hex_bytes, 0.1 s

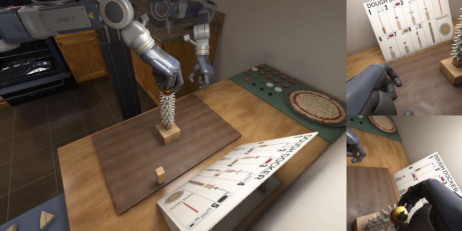R -15 305 418, -1 100 0, 98 1 -19, 21, tips 14 29 124, 24 66 125, 6 64 125, -10 40 59, -21 40 54. L 110 426 595, -34 91 -22, -54 0 84, 30, tips 16 -16 107, 16 -78 108, 6 -44 74, -10 -40 66, -22 -39 59. Base. Camera 584, 1 72 69, 100 -2 0

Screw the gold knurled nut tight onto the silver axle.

8037FC8008087FCA1FEE7800800800800800800800800800800800800800800800800800800800800800B13800800800800800800800800800800800800800800800800800800
